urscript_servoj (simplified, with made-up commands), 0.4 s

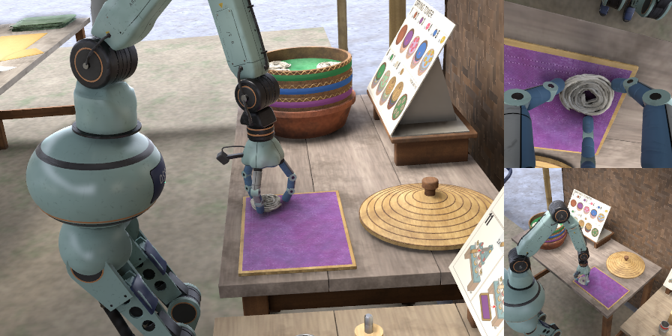R joints 25 33 125 12 16 -108, 337 -167 26, 0 0 -100, 31 95 0, 72, tips 0 -44 146, 38 22 146, -38 22 146. Torso joints 287. Base. Camera 387 -1579 690, -5 92 -38, 100 2 -8
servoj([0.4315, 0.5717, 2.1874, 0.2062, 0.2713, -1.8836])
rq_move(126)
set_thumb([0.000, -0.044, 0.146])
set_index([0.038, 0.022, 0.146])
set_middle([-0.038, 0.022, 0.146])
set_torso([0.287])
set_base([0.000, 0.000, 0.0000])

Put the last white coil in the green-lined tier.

servoj([0.3596, 0.4078, 2.2204, 0.1165, 0.3943, -1.7210])
rq_move(151)
set_thumb([0.000, -0.036, 0.145])
set_index([0.027, 0.015, 0.144])
set_middle([-0.028, 0.015, 0.144])
